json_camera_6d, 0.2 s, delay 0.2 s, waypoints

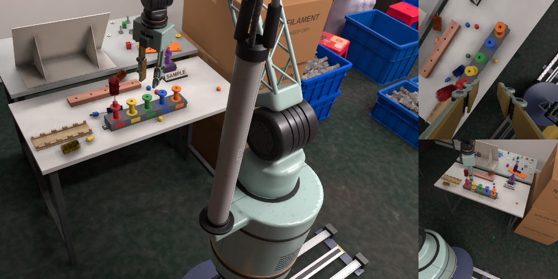R -230 -236 1476, -18 68 71, 87 45 -21, 48. Base. Camera 1858, 11 -74 -67
{"arm": {"position": [-0.230, -0.236, 1.476], "rotation": [0.461, -0.584, 0.668, 0.869, 0.448, -0.208], "gripper": 0.048}, "base": [0.000, 0.000, 0.000]}

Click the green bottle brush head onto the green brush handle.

{"arm": {"position": [-0.155, -0.174, 1.515], "rotation": [0.634, -0.346, 0.691, 0.736, 0.544, -0.403], "gripper": 0.048}, "base": [0.000, 0.000, 0.000]}
